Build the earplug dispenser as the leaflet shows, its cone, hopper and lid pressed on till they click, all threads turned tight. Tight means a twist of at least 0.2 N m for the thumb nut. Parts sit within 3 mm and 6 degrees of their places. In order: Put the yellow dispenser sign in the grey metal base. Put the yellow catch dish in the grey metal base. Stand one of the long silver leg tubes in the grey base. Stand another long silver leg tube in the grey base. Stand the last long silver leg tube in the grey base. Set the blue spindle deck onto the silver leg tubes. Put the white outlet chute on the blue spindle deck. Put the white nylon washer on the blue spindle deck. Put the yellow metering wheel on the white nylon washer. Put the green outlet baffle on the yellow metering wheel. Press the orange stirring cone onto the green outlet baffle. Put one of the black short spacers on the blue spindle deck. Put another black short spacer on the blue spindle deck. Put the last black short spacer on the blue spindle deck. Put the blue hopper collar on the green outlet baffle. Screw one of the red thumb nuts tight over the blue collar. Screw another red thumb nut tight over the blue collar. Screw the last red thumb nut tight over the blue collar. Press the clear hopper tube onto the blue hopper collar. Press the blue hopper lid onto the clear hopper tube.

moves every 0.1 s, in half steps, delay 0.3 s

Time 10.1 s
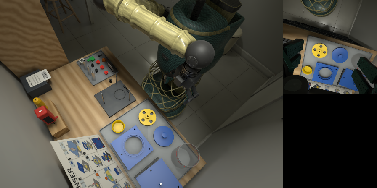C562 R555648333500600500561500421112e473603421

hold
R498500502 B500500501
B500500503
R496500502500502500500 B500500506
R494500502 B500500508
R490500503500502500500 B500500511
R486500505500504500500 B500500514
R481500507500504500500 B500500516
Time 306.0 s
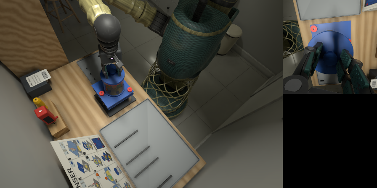C562 R482646355500600500404500473044e436607465

R529466522500500500540
R547464537500500500540
R561466546500500500540
R567470549500500500540
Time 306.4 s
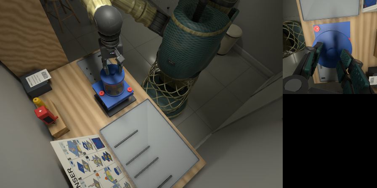C562 R486639357500600500404500473044e437605466

R565472549502500500532
R553476540
R538482527
R519490513
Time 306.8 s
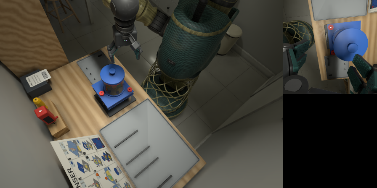C562 R499632368499600500404499473106e441599470

hold
hold
hold
hold
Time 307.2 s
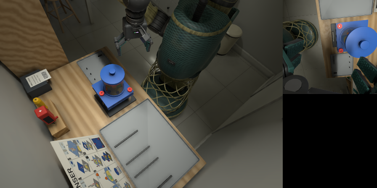C562 R504629372500600500404500473112e443597472

hold
hold
hold
hold
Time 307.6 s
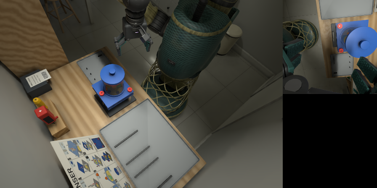C562 R504630372500600500404500473112e443597472

hold
hold
hold
hold
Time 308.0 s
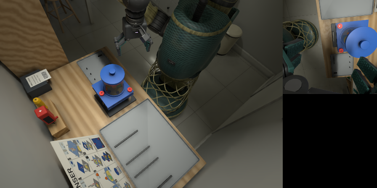C562 R504630372500600500404500473112e443597472

done
